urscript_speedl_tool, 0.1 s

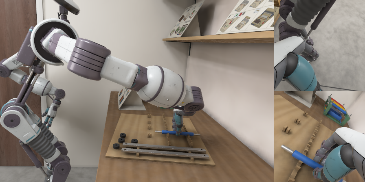R 229 418 959, 1 99 12, 5 -12 99, 12, tips 22 41 153, 33 74 154, 9 73 154. L -711 661 1561, -62 78 8, -40 -40 83, 119, tips 21 14 152, 30 -130 154, 6 -130 154. Base. Camera 1280, 1 23 97, 100 -6 0

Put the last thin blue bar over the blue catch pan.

speedl(in_tool([0.000, 0.002, -0.019, 0.00, 0.00, 0.00]), a=5) # right
rq_move(255) # right
set_thumb([0.000, 0.000, 0.000]) # right
set_index([0.000, 0.000, 0.000]) # right
set_middle([0.000, 0.000, 0.000]) # right
speedl(in_tool([0.000, 0.000, 0.000, 0.00, 0.00, 0.00]), a=5) # left
rq_move(0) # left
set_thumb([0.000, 0.000, 0.000]) # left
set_index([0.000, 0.000, 0.000]) # left
set_middle([0.000, 0.000, 0.000]) # left
set_base([0.000, 0.000, 0.00])
